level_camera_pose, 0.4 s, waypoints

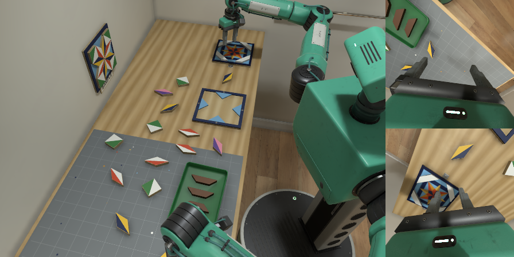R 172 822 1272, 0 100 -1, -85 -1 -52, 46. L -18 764 234, 0 100 0, 22 0 -97, 110. Base. Camera 975, 0 76 66, 100 1 0
R543706568500600499415499448046 L496691309500600500522500403110 B500500500

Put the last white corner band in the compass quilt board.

done
